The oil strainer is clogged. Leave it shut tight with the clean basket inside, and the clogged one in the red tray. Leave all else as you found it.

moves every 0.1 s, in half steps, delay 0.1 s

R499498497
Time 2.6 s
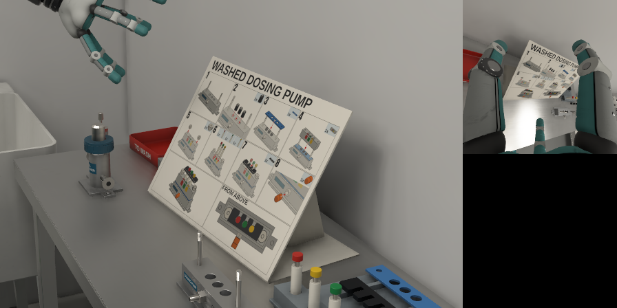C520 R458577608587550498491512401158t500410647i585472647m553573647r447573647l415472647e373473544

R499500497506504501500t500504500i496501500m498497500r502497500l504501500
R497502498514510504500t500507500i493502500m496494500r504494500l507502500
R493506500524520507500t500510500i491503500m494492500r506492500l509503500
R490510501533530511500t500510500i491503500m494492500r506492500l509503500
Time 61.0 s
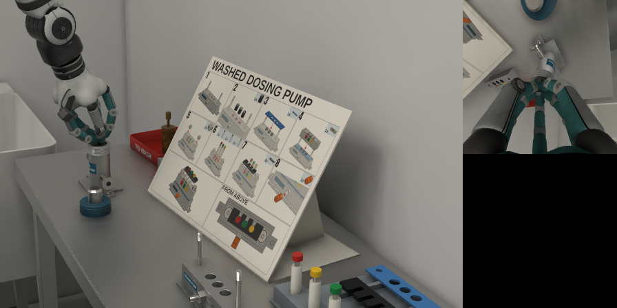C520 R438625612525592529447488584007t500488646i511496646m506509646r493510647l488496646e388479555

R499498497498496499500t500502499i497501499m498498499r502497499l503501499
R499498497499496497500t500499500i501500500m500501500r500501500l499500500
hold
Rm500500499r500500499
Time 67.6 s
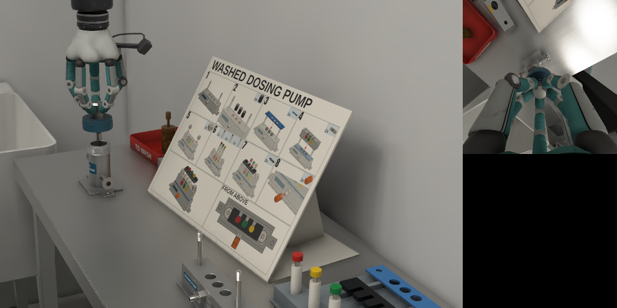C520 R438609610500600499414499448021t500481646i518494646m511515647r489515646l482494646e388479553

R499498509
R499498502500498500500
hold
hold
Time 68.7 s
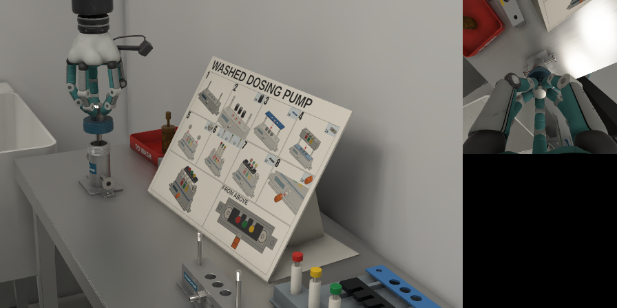C520 R438612613500600499418500442021t500481646i518494646m511515647r489515646l482494646e389480556

R498528496
R498520496
R498518496
R499516497
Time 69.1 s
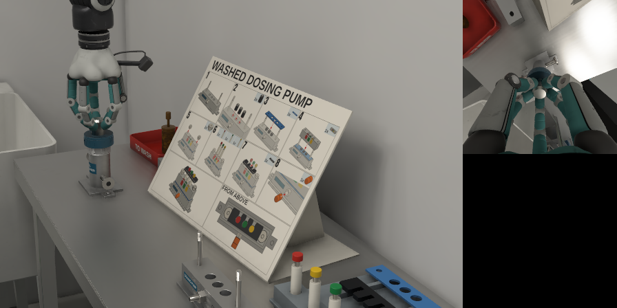C520 R438619613500600499418500442021t500481646i518494646m511515647r489515646l482494646e392482559

hold
R499500497
hold
hold
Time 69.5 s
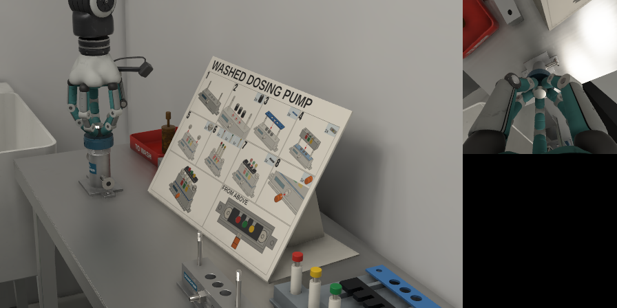C520 R438621613500600500418500442021t500481646i518494646m511515647r489515646l482494646e393483561

R499498497500496500500t500507496i490503495m491491493r506490494l511505494
R499498497500494500500t500503499i497501498m497497498r502497498l504502498
R499498497500496500500t500499500i501500500m501500500r500501500l499500500
hold
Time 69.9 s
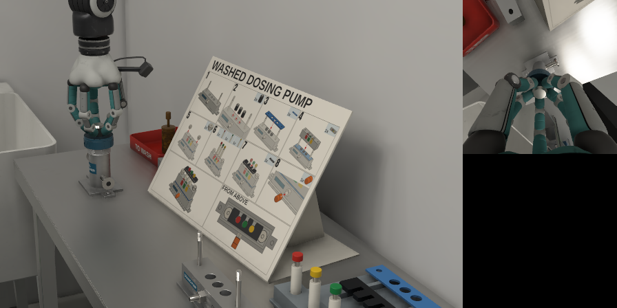C520 R438621613500600499420500440022t500480646i519494646m511515647r489515647l482494647e393483561

Rt500499500m500501500r500501500
Rt500499500i501500500m500501500r499500500l499500500
Rt500497500i503499500m501502500r498502500l497499500
Rt500493500i507498500m505507499r495507499l492497499
Rt500490500i510497500m506509499r494509500l490497500
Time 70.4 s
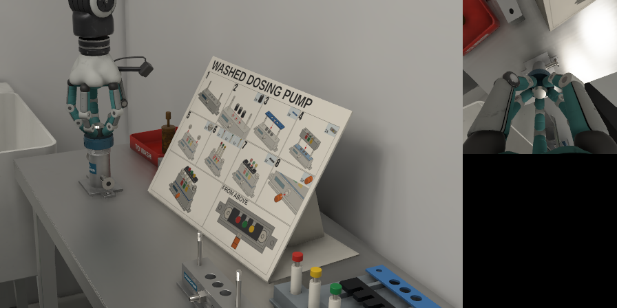C520 R438621613500600499420500440028t500477646i522493646m513517647r487517647l479493647e393483561

Rt500489500i511496500m507510499r493510500l489496500
Rt500488500i511496500m507510500r493510500l489496500
Ri509497500m506508500r494508500l491497500
hold
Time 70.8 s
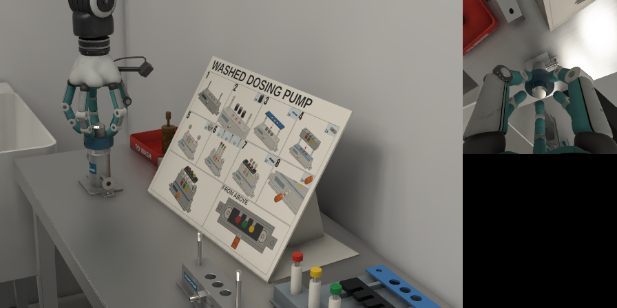C520 R438621613500600499420500440056t500463646i534489646m521529646r479529646l466489646e393483561

R499500497
R499510497
R499522497500502500500
R499526497500504500500
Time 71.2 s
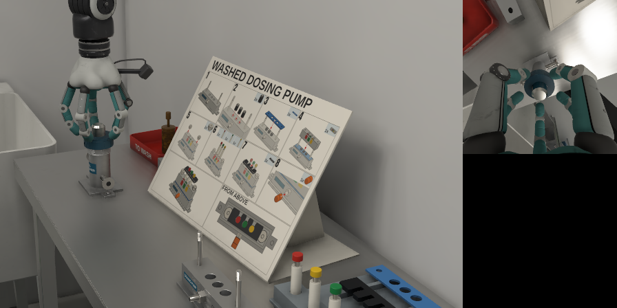C520 R438623613500600499420500440064t500460646i538487646m524532646r476532647l462487646e394484561

R499524497500504500500
R499514497
R499502497503502499500
hold
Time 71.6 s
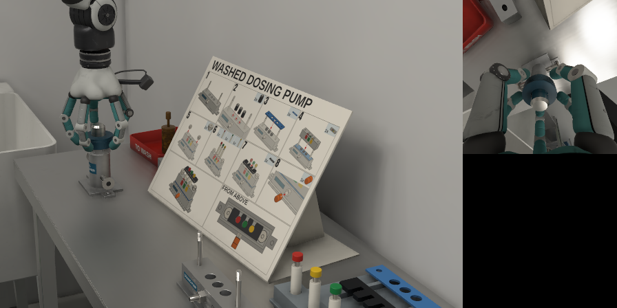C520 R438628613500600499419500442064t500460646i538487646m524532646r476532647l462487646e396486564

R499498497500500500500
hold
hold
R498498496500504500500t500501500i499500500m499499500r501499500l501501500
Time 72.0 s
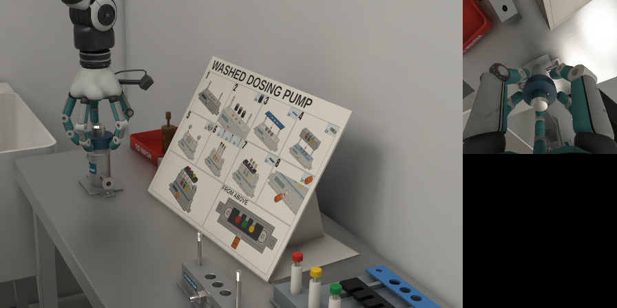C520 R438628613500600499418500442064t500460646i538487646m524532646r476532647l462487646e396486564

R498498496500506500500t500504500i496501500m497497500r503496500l504502500
R499498497500508500500
R499498497500508500500t500504500i496502500m497497500r503496500l504501500
R499498497500508500500t500504500i496502500m498496500r503496500l505501500
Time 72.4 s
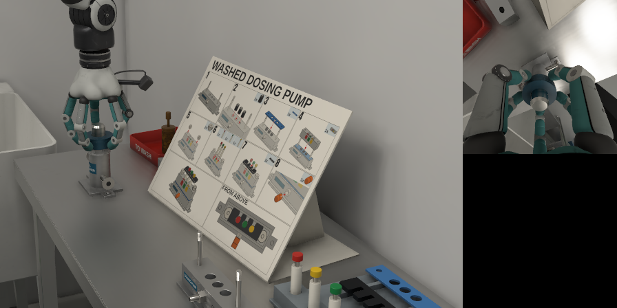C520 R438628613500600499416500446057t500463646i535488646m521530646r479529647l465489647e396486564

R499498497500514500500t500499500i496502500m498496500r500499500l500499500
R499498497501548498500t500501500i499500500m500499500r501498500l502500500
R499500497501584498500t500505498i494502498m496495498r504493497l507502497
R498500499500600500500t500510497i489504495m492491495r508488495l514504495
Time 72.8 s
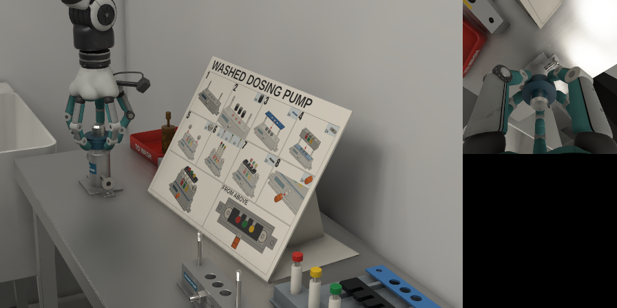C520 R438628613501600499405500470055t500464647i533489647m521528647r479529647l465489647e396486564

R499500497500602500500t500511496i485506494m490488494r510486493l517505493
R499498497500602500500l516505494
R499498497500604500500i486505495
R499498497500604500500
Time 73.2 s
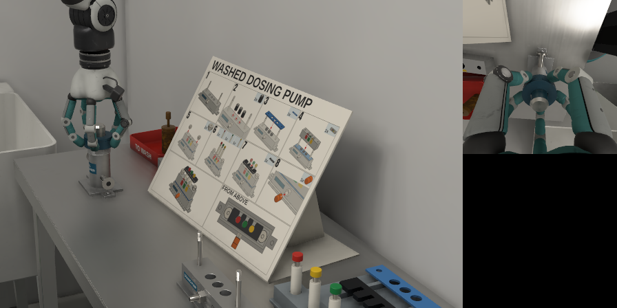C520 R438628613500600499411500545052t500465646i532489646m520527646r481528646l467490646e396486564

R499498497500604500500
R499498497500604500500
R499498497500602500500
R499498497501602498500
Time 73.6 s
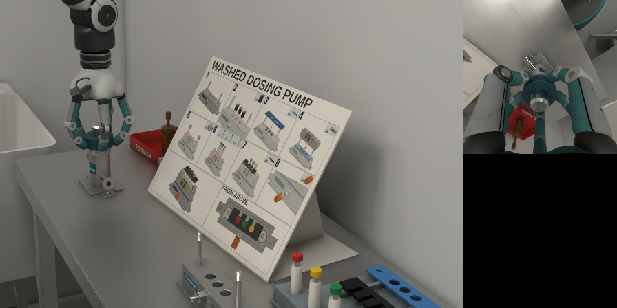C520 R438628613499600499468500595052t500465646i532489646m520527646r481528646l467490646e396486564

R500498496501604498500
R500498496500604500500
R499498497502604501500
R499498497500602500500
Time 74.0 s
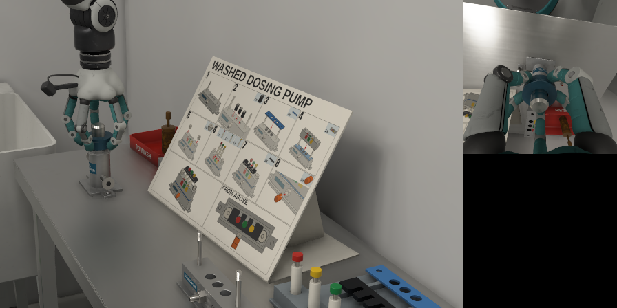C520 R438628613500600500544500590052t500466646i532489646m521527646r481528646l467490646e396486564

R499498495500602500500
R498498496500604500500
R498498496500604500500
R498498496500602500500
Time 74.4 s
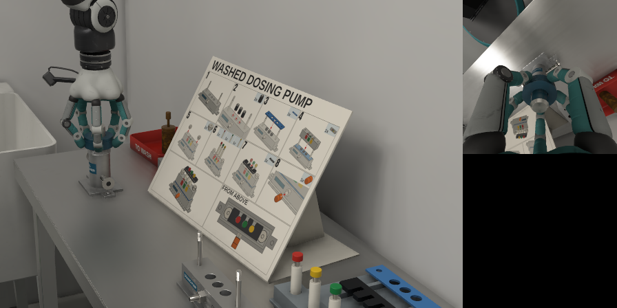C520 R438628613500600500594500534052t500466646i532489646m521527646r481528646l467490646e396486564

R498498496500602500500r508485494
R498498496500604500500
R498498496500604500500
R498498496500604500500
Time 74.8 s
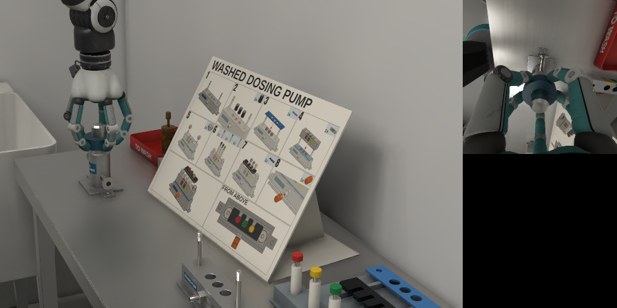C520 R438628613500600500591500458052t500466646i532489646m521527646r481528646l467490646e396486564

R498498496500602500500
R498498496500602500500
R498498496500604500500
R498498496500604500500
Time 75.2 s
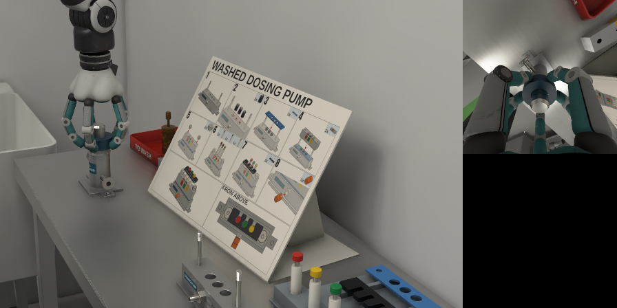C520 R438628613500600500536500407052t500465646i532489646m521527646r481528646l467490646e396486564

R498498496500604500500
R498498499500602500500
R498498499500576500500
R499498497500534500500
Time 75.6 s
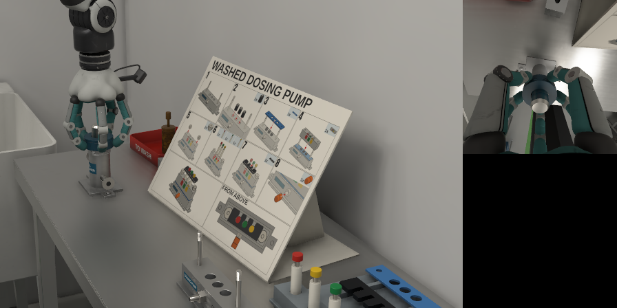C520 R438628613500600500462500407052t500465646i532489646m521527646r481528646l467490646e396486564

R499498497500508500500
hold
Ri487506495m490490495r508487494l514503495
R499498497500498500500t500505499i494503498m495495498r504493498l507502498
R499498497500494500500t500499500i500499500m500499500r500500501l500501500
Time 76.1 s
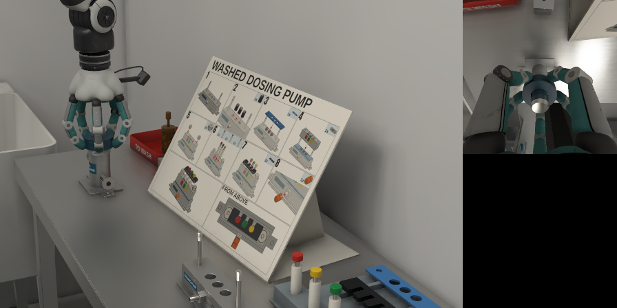C520 R438628613500600500455500411052t500465646i532489646m521527646r481528646l467490646e396486564

R498498499500492500500m501500500r500501500l499500500
R498498499500492500500i501500500m501500500
R499498497500466500500t500499500i501500500m501501500r500501499
R499498497500426500500r499501500l499500500
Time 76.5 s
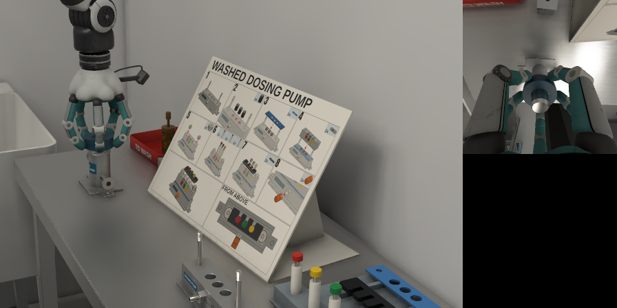C520 R438628613500600500459500409056t500464646i534489646m522528647r480529647l465489647e396486564

R499498497500402500500t500497500i502499500m502502500r498502500l497499500
R499498497502396501500r499502500
R499498497502394501500t500499500i502499500r499502500
R499496497500394500500m500502500r499501500
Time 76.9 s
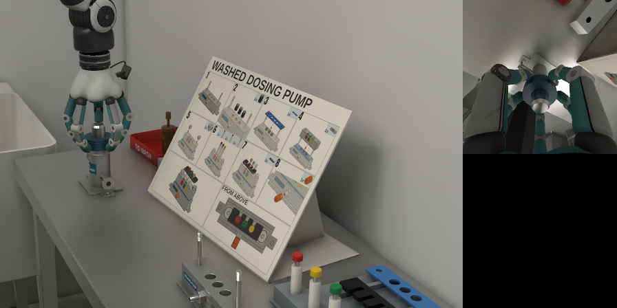C520 R438628613500600500523500403061t500461646i536488647m523530647r478531647l463488647e396486564

R499496497500394500500t500499500i501500500
R499498497500394500500t500499500i501500500r499500500
R499498497500394500500m500501500
R499498497500394500500
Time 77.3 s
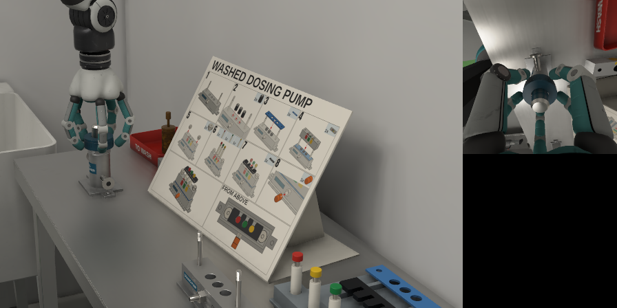C520 R438628613500600500586500449063t500460646i537488647m523532647r477532647l462488647e396486564

R499498497500394500500
R499498497500394500500
R499498497502394501500
R499498497502396501500
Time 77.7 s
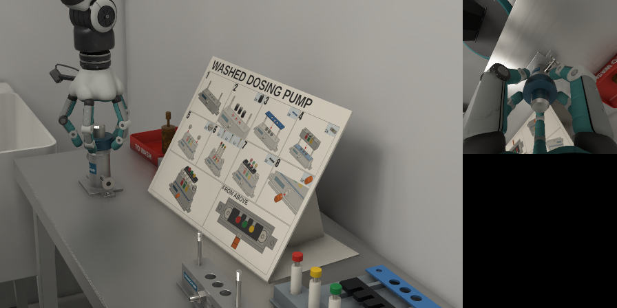C520 R438628613500600500597500526063t500460646i538488647m523532647r477532647l462488647e396486564

R499498497500396500500
R499498497498394499500
R499498497500394500500
R497498498500394500500
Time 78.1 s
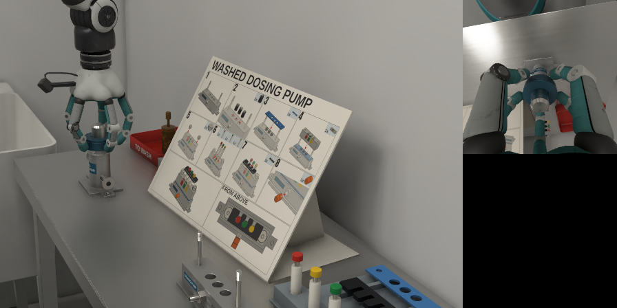C520 R438628613500600500549500587063t500460646i538488647m523532647r477532647l462488647e396486564

R499498497500394500500
R499498497500394500500
R499498497500394500500
R499498497500394500500
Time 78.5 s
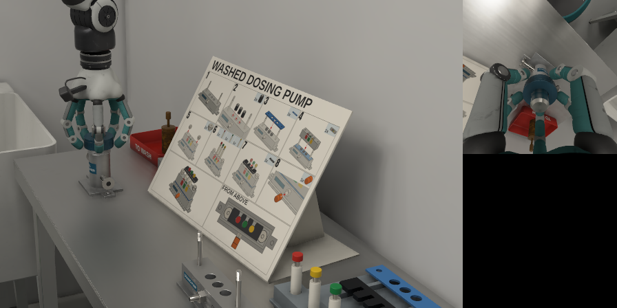C520 R438628613499600500472500596063t500460646i538488647m523532647r477532647l462488647e396486564

R499498497500394500500
R498498499500394500500
R498498499500394500500
R499498497502396501500
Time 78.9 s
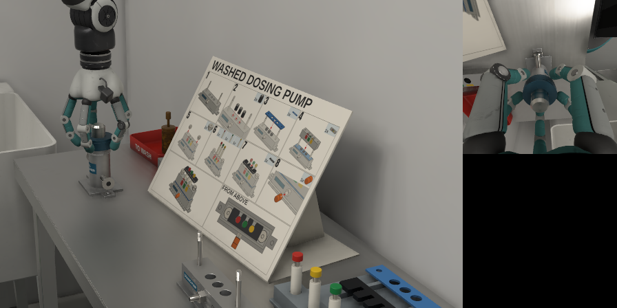C520 R438628613500600499412500547063t500460646i538488647m523532647r477532647l462488647e396486564

R499498497502422501500
R499498497501464498500
hold
hold
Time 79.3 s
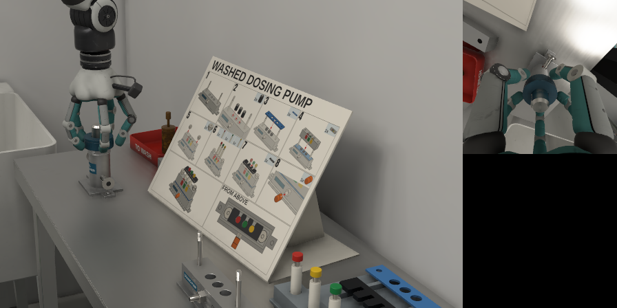C520 R438628613500600500400500493063t500460646i538488647m523532647r477532647l462488647e396486564

R499498497500504500500t500502500i498501500m499498500r501498500l502501500
R499498497500508500500t500504500i495502500m497496500r503495500l505501500
R499498497500508500500t500504500m497496500
R498498496500508500500t500504500i495501500m497496500r503495500l505501500
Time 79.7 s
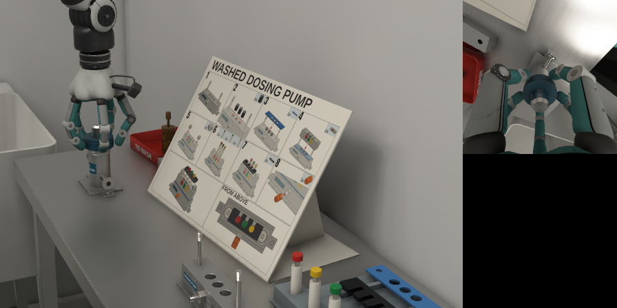C520 R438628613500600499400500496060t500462646i536489647m522531647r478530647l464489647e396486564

R499498497500508500500t500504501i499500500m500499500r501499500l501500500
R499500497500514500500t500502500i497501499m498497499r503496499l504501499
R499500497500550500500t500505497i491504496m494493496r506491496l510503496
R499500497500586500500t500509495i485506494m490488494r509486493l515505494
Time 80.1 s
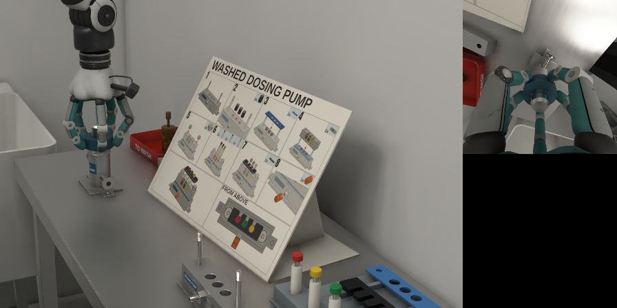C520 R438628613500600499400500503055t500465647i534489647m521529647r480529647l466489647e396486564

R499500497500602500500t500511496i484506494m490487494r510485493l516505494
R499498497500604500500i485506494
R499498497500606500500r509486494
R499498497500606500500
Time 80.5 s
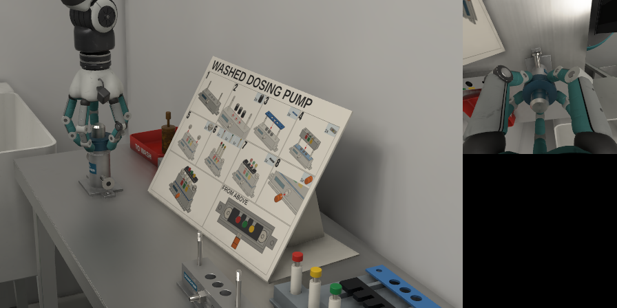C520 R438628613500600499426500567053t500465646i532489646m520527646r480528647l467490646e396487564

R499498497500606500500
R498498496500606500500
R498498496501606498500
R498498496501606498500
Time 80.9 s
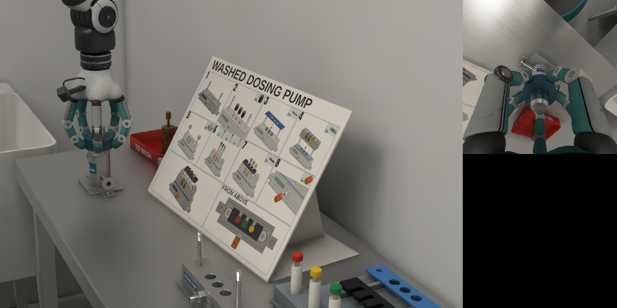C520 R438628613499600499497501600053t500466646i532489646m520527646r480528647l467490646e397487564

R499498497502604501500
R499498497502604501500
R499498497500606500500
R498500496500606500500
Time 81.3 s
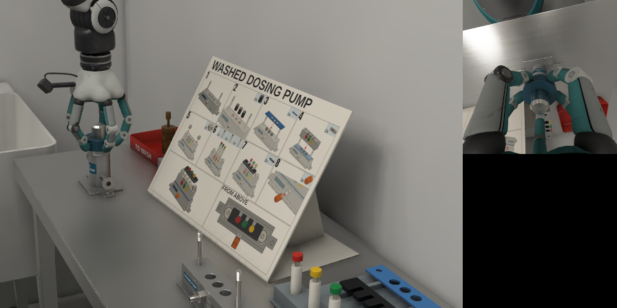C520 R438629613500600500569500573053t500466646i532489646m520528646r480528647l467490646e397486564

R498500496500606500500r508485493
R499498497500606500500
R499498497500606500500
R498498496500606500500
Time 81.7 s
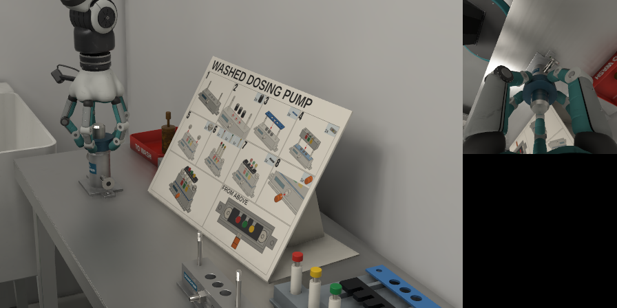C520 R438629613500600500600500502053t500466646i532490646m520528646r480528647l467490646e397486564

R498498496500604500500
R498500496500604500500
R498500496501606498500
R498498496501606498500
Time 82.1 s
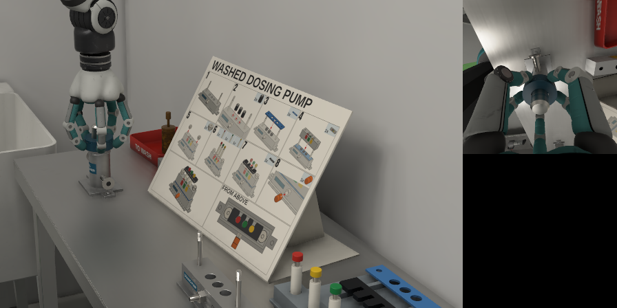C520 R438629613500600500572500430053t500466646i532489646m520528646r480528647l467490646e397487564

R499498497500606500500
R499500497500606500500
R499498497500606500500
R499498497500598500500
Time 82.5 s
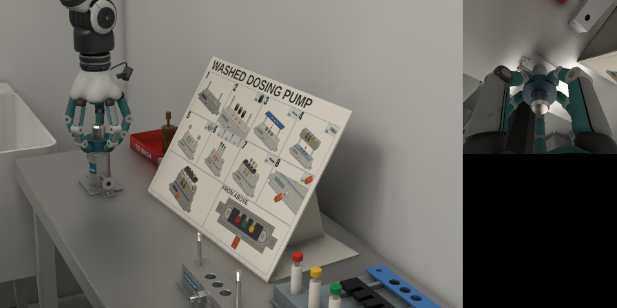C520 R438629613500600500500500400052t500466646i532489646m520527646r480528647l467489646e396486564

R499500497500560500500
R499498497500522500500
hold
hold
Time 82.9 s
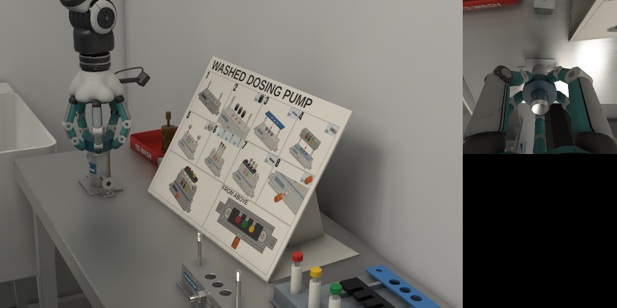C520 R438629613500600500454500411052t500465646i532489646m520527646r480527647l467489647e397487564

R499498497500496500500t500508497i489505496m493491496r506489495l512503495
R499498497500492500500t500503499i496502499m498497499r502496499l504501499
R499498497500492500500t500499500i500499500m501500500r500501500l500501500
R498498499500486500500i501499500m501500500l500501500
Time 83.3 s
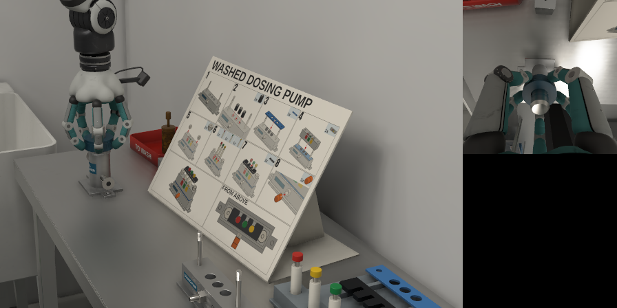C520 R438629613500600500457500410053t500465646i533490646m520528646r479528647l467489647e397487564

R498498499500450500500t500499500m501500500r500501500l499500500
R499498497500414500500t500499500i501500500m501500500
R499498497500398500500t500497500i502499500m502502500r499502500l497499500
R499498497500394500500i503499500m502503500r498503500
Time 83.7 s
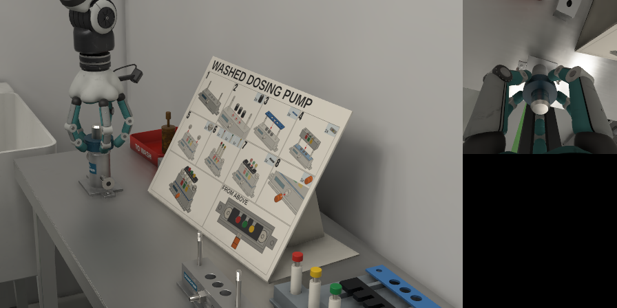C520 R438629613500600500491500400057t500463647i535489647m521529646r478529647l465488647e397487564

R499498497500394500500m501502500r499502500
R499498497500394500500m501501500r499502500l498500500
R499498497502394501500
R499498497502394501500m501501500
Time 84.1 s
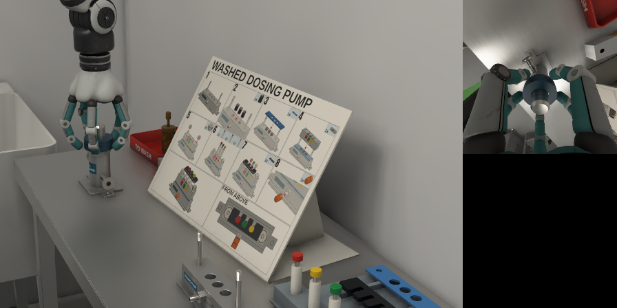C520 R438629613500600500565500424062t500461647i537488647m523532647r477532647l463488647e396487564

R499498497500394500500t500499500
R499498497500394500500
R499498497500394500500
R499498497500396500500
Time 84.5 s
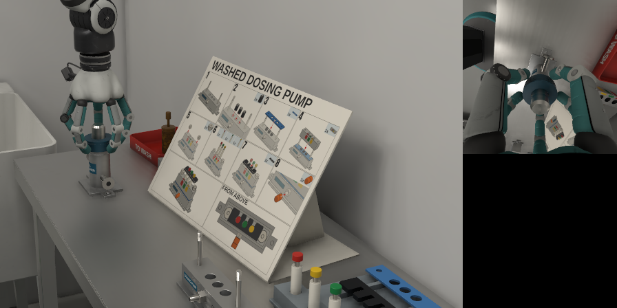C520 R438629613500600500600500494064t500460647i538488647m524532647r477532647l462488647e397487564

R499498497500396500500
R499498497500394500500
R499498497500394500500
R499498497500394500500
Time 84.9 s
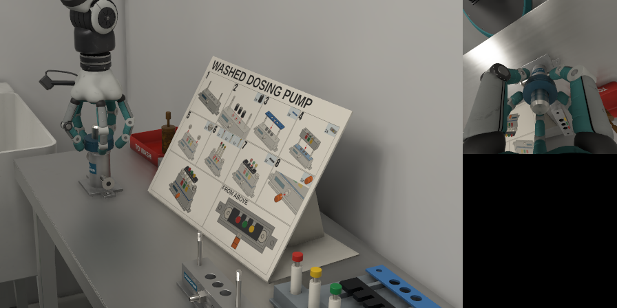C520 R438629613500600500574500567064t500460647i538488647m524532647r477532647l462488647e397487564

R499498497500394500500
R499498497500394500500
R498498499500394500500
R498498499500394500500
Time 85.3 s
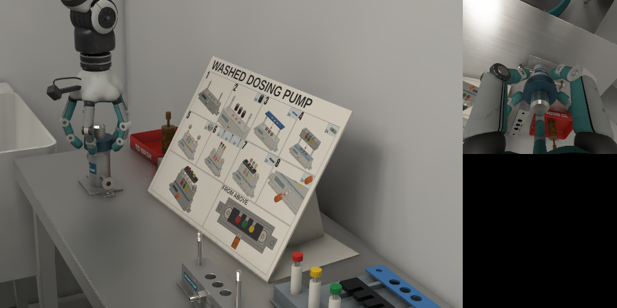C520 R438629613500600500504500600064t500460647i538488647m524532647r477532647l462488647e397487564

R499498497500394500500
R499498497500396500500
R498498496500396500500
R498498496500394500500
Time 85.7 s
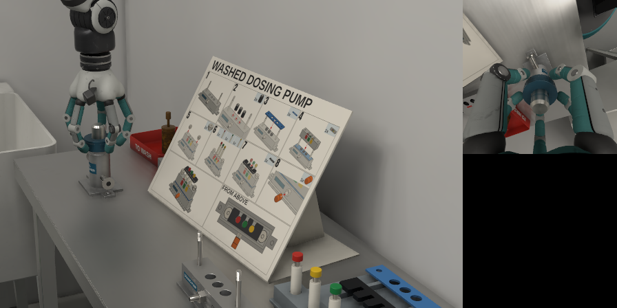C520 R438629613500600499431500573064t500460647i538488647m524532647r477532647l462488647e397487564

R499498497500394500500
R499498497500402500500
R499498497502438501500
hold
